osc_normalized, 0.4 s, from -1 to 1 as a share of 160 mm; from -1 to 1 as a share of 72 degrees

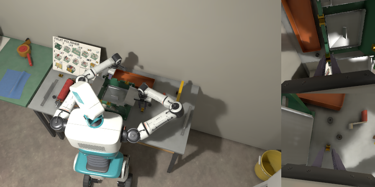R 399 -250 63, 0 -1 -100, -9 -100 1, 31. L 586 38 148, 4 26 -97, -99 15 0, 18. Base. Camera -559 -346 1832, 52 6 -85, 15 -99 2

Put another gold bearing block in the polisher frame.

[0.000, 0.000, 0.000, 0.000, 0.000, 0.000, 0.51, 0.001, -0.004, -0.057, 0.000, 0.000, 0.000, 0.99, 0.000, 0.000, 0.000]
